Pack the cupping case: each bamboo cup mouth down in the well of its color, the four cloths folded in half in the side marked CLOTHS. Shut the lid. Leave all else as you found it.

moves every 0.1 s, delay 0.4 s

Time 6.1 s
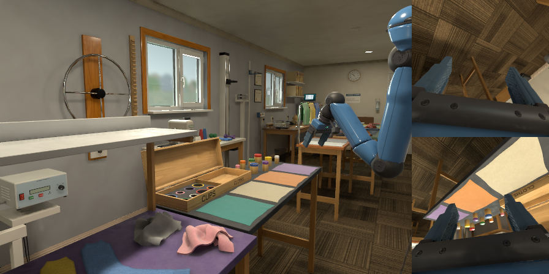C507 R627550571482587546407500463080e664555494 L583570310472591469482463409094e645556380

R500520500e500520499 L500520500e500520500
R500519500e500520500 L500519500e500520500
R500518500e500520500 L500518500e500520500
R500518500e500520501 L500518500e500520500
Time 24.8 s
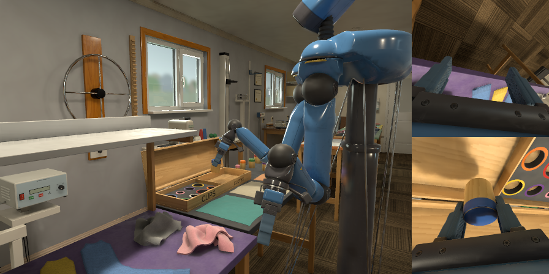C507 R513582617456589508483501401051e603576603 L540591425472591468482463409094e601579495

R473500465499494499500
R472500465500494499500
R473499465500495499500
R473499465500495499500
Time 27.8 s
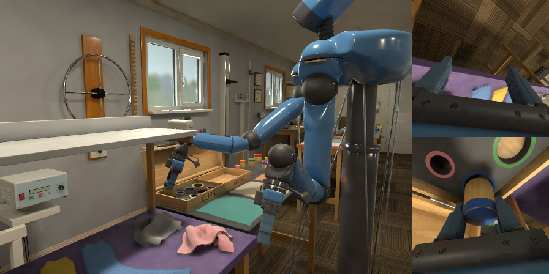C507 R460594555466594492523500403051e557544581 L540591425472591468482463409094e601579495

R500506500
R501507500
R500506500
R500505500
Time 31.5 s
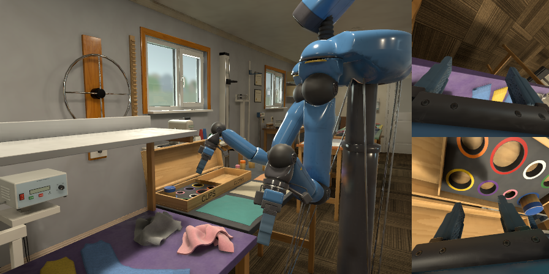C507 R495585593457591501498500400059e589571597 L540591425472591468482463409094e601579495

R528500541500508500500
R529500540500509500500
R528501540501509500500
R528501541501510500500
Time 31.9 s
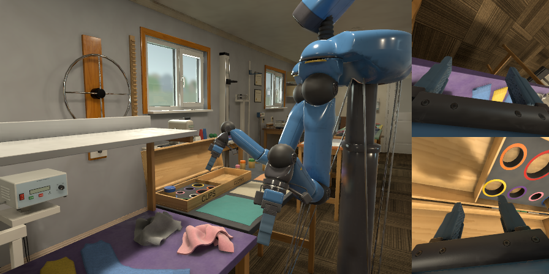C507 R507585611457590505488500401059e599575602 L540591425472591468482463409094e601579495

R528500541500511500500
R529500541500512500500
R529500541501513500500
R529500541501513500500
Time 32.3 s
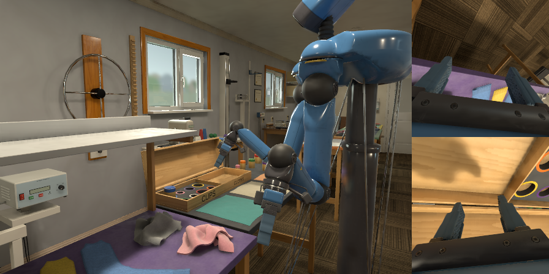C507 R520585628457590511476500403059e608577605 L540591425472591468482463409094e601579495

R528500541501513500500
R527500542501514500500
R526502543500514499500
R523505543499514498500
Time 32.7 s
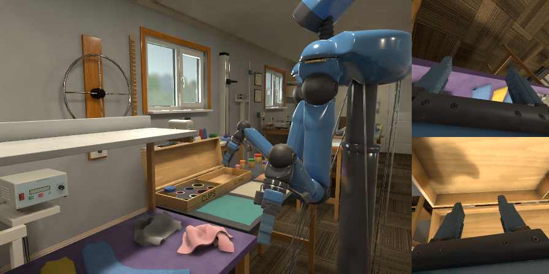C507 R534585649459589519457500410059e615579606 L540591425472591468482463409094e601579495

R519508542498514497500
R515510537497513496500
R511512531497510496500
R506516524497507496500
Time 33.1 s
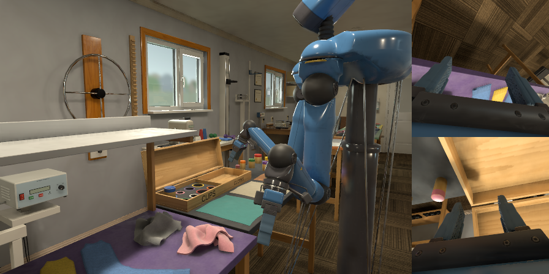C507 R546585667465590527439500420059e616578609 L540591425472591468482463409094e601579495

R503518517497506497500
R501518510498504498500
R500517504
R500516501
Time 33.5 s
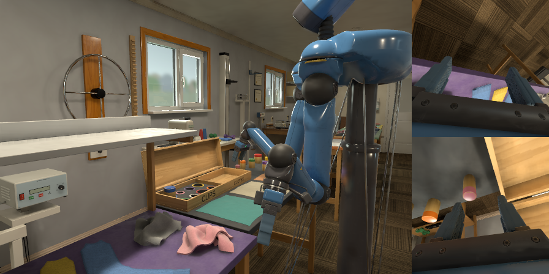C507 R551589681473592528428500431059e613577614 L540591425472591468482463409094e601579495

R500515500
R500513499
R500510499
R500505500
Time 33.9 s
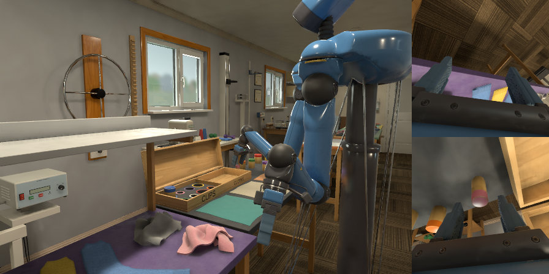C507 R552598686478594526424500435059e613577616 L540591425472591468482463409094e601579495

hold
hold
hold
hold
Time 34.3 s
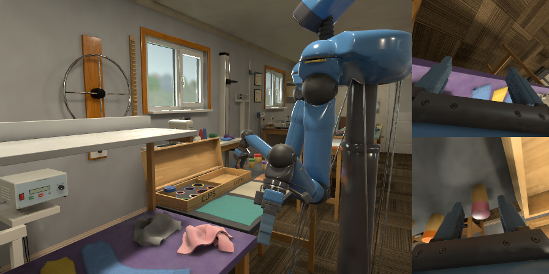C507 R552603686478594526424500435059e614577614 L540591425472591468482463409094e601579495

R500500500500500500492
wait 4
R500500500500500500492
hold
R500499500500500500492
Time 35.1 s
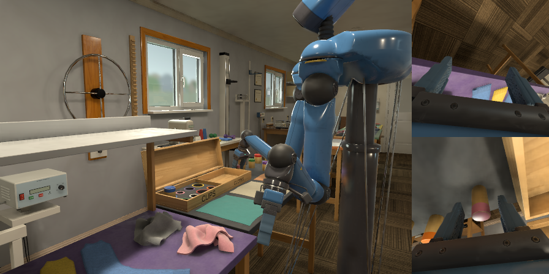C507 R552604686478594526424500435057e614577614 L540591425472591468482463409094e601579495

hold
R500500500500500500492
hold
R500500500500500500492
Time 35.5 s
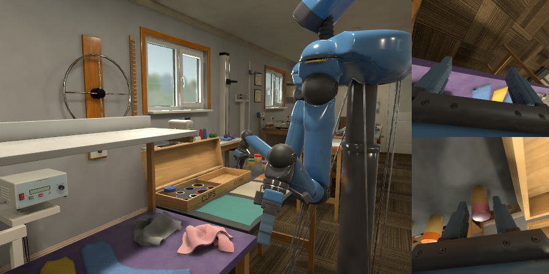C507 R552604686478594526424500435035e614577614 L540591425472591468482463409094e601579495

hold
hold
hold
hold
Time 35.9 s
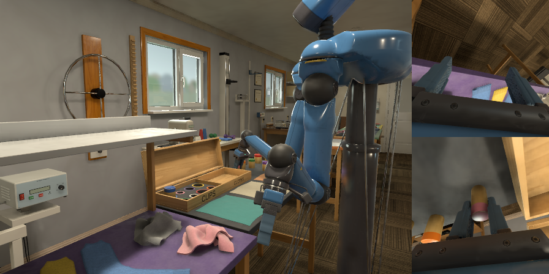C507 R552604686478594526424500435028e614577614 L540591425472591468482463409094e601579495

R501495500
R500490500
R500483500
R500478500
R500476500501500501500
R500475497502499501500
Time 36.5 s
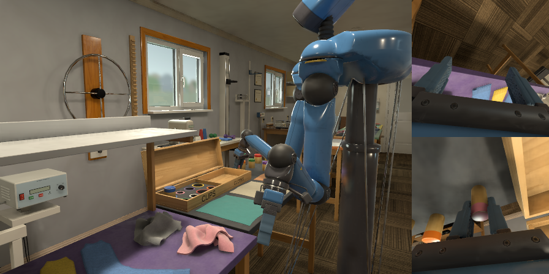C507 R552602686478594526424500435027e614577614 L540591425472591468482463409094e601579495

R500473489502497502500
R499473479503495503500
R493481468503492503500
R486490460503489504500
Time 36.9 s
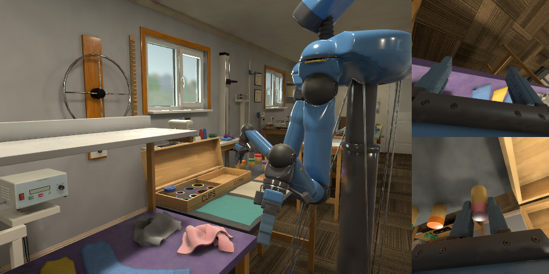C507 R552592686476593528424500435027e611577617 L540591425472591468482463409094e601579495

R482496457503488504500
R480497458502488503500
R477498459501487502500
R475499459500487502500
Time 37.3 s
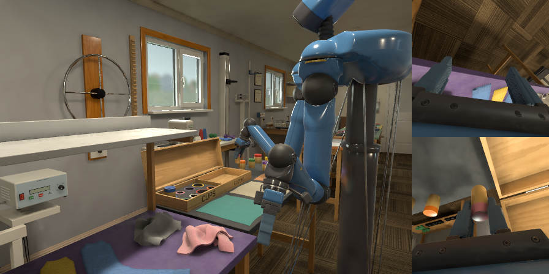C507 R549583673469590529432500426027e614578612 L540591425472591468482463409094e601579495

R474500460500487501500
R473501461500486500500
R472501461499485499500
R472500461499486499500
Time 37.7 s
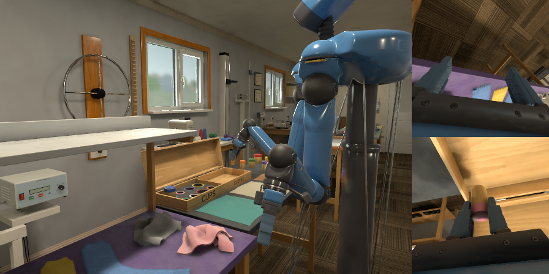C507 R539582654460588525447500415027e616579606 L540591425472591468482463409094e601579495

R472499461499487499500
R473500461499488499500
R473500462499489499500
R473500462499490498500
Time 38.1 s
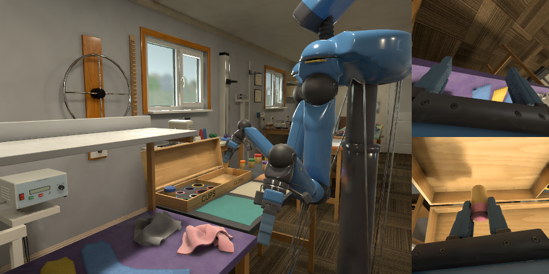C507 R527582637457589516466501406027e612578605 L540591425472591468482463409094e601579495

R472499462499491498500
R471500463499492499500
R471500464499493499500
R470500465499493499500
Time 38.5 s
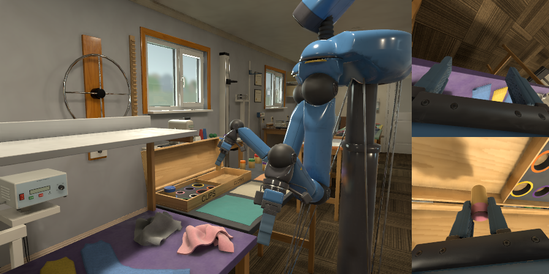C507 R517582622457590509481500402027e606577604 L540591425472591468482463409094e601579495

R470500466500493499500
R470500466500494498500
R469500466500494498500
R468500466500494498500
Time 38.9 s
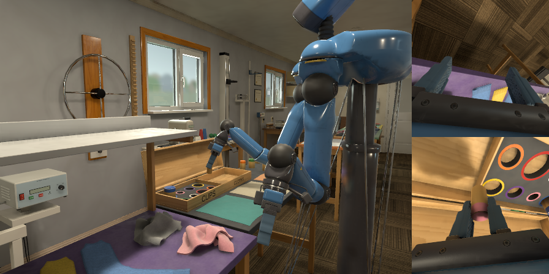C507 R504583606459591503492500400027e596574602 L540591425472591468482463409094e601579495

R469501467499494498500
R470501469499494499500
R473501472500495499500
R476502477500495499500
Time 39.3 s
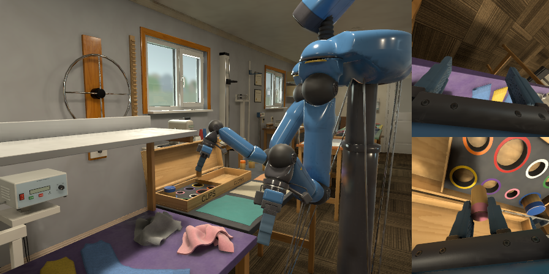C507 R490583591462592500502500400027e584569597 L540591425472591468482463409094e601579495

R480505481500496499500
R483509485500496499500
R487512489500497500500
R491514494500498500500
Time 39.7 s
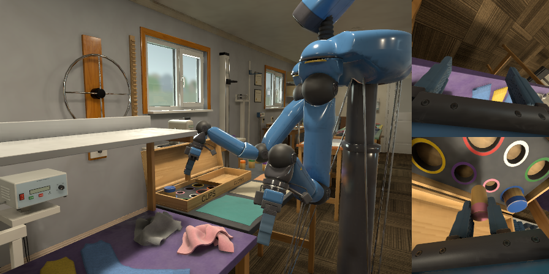C507 R476584576465594496511500401027e570559591 L540591425472591468482463409094e601579495

R496515497
R499513499
R501511501
R501509501
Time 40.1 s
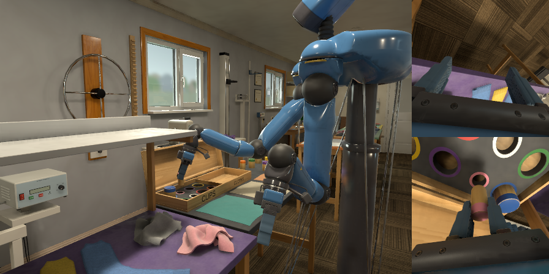C507 R471588571466594495516500401027e566556589 L540591425472591468482463409094e601579495

R500505500
hold
hold
hold
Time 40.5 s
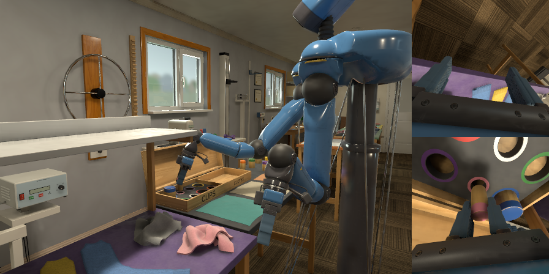C507 R470594571466594495516500401027e566556588 L540591425472591468482463409094e601579495

R500501500
R500502500
R500503500
R500504500
R500505500
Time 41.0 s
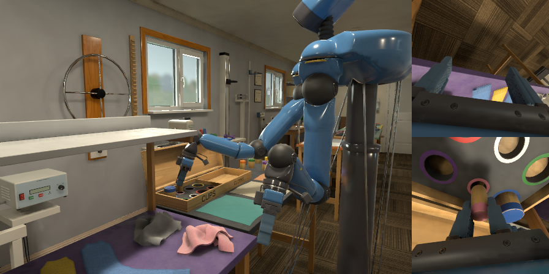C507 R470595571466594495516500401027e567556588 L540591425472591468482463409094e601579495

R501506500
R501507501
R500507500
R500507500
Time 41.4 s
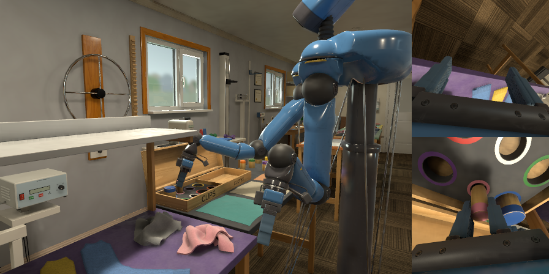C507 R470597570466594495516500401027e567556588 L540591425472591468482463409094e601579495

R500506500
R500505500
R500503500
hold
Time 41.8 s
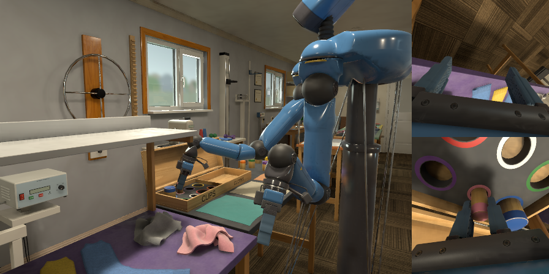C507 R470600571467594495516500401027e567557589 L540591425472591468482463409094e601579495

hold
R500500500500500500527
hold
hold
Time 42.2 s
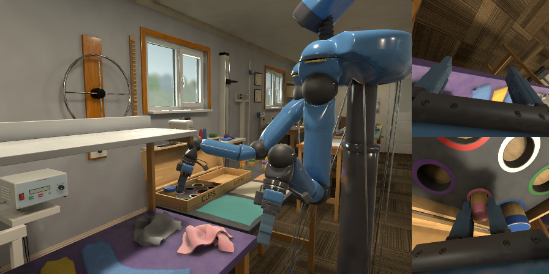C507 R470602571466594495516500401027e568557589 L540591425472591468482463409094e601579495

hold
hold
hold
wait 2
R500495500
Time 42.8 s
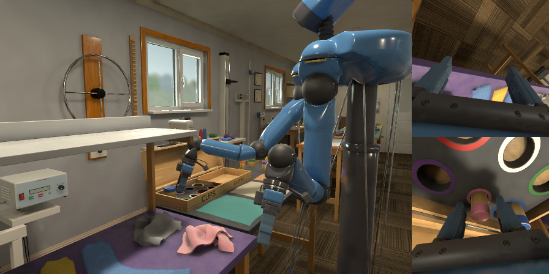C507 R470602571466594495516500401054e568557589 L540591425472591468482463409094e601579495

R500490500
R501484500500500501500
R502480501
R503478501499500501500
R506478503499501502500
R515481510500503503500
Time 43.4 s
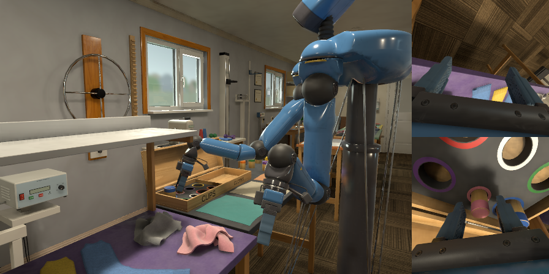C507 R470599571466594495516500401054e568557589 L540591425472591468482463409094e601579495

R524484518500505503500
R531489526500507502500
R534493531500508502500
R534497534500507502500
